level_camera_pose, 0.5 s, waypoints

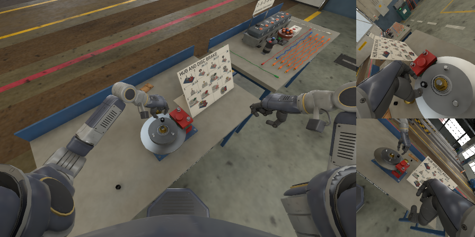R 309 444 278, 0 100 0, -71 0 70, 16, tips 17 25 107, 17 69 108, 6 43 74, -10 40 66, -21 39 60. L -87 583 396, 0 100 0, -87 0 -50, 16, tips 15 -25 124, 15 -69 125, 6 -43 74, -10 -40 66, -22 -39 59. Base. Head 0 57. Camera 756, 0 84 54, 100 0 0
R577611320500600500429500570016t500500500i500500500m500500500r500500500l500500500 L478646349500600500413500450016t500500500i500500500m500500500r500500500l500500500 B500500500 E500500

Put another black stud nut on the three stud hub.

Rt500499500m500500499l499500500 Lr500500499 B500500549
